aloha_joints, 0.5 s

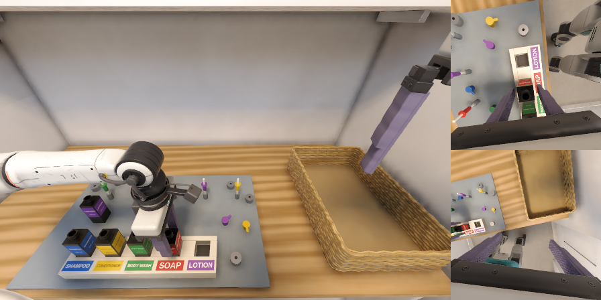R joints 140 36 -111 96 -50 97 -125, 405 -173 392, 0 0 -100, 0 -100 0, 128. L joints 67 65 -74 136 -100 94 0, 312 241 105, 0 0 -100, -94 -35 0, 60. Torso joints 399. Base. Head 20 37. Camera 152 30 562, 75 27 -60, 34 -94 0
[1.164, 1.132, -1.290, 2.374, -1.753, 1.635, -0.006, 0.47, 2.449, 0.626, -1.937, 1.677, -0.869, 1.694, -2.178, 1.00, 0.399, 0.000, 0.000, 0.000, 0.348, 0.649]

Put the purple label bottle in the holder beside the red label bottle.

[1.272, 1.232, -1.162, 2.372, -1.549, 1.734, -0.097, 0.47, 2.449, 0.625, -1.937, 1.677, -0.869, 1.694, -2.177, 1.00, 0.399, 0.000, 0.000, 0.000, 0.348, 0.649]
